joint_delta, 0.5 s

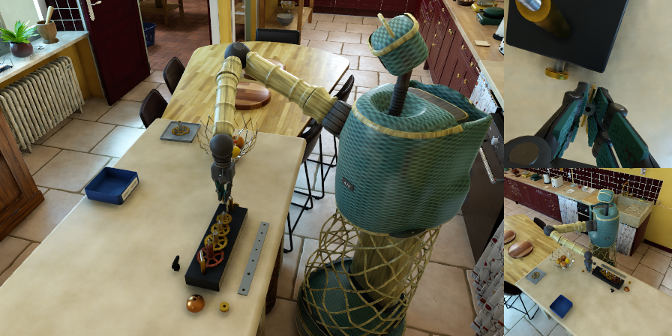R joints 129 60 44 129 98 70 13, 564 -284 60, 1 0 -100, 73 -68 0, 12. Torso joints 641. Base. Camera 990 737 1037, -38 -70 -61, -88 48 0

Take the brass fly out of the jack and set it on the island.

R501501499501499500500525 B500500500
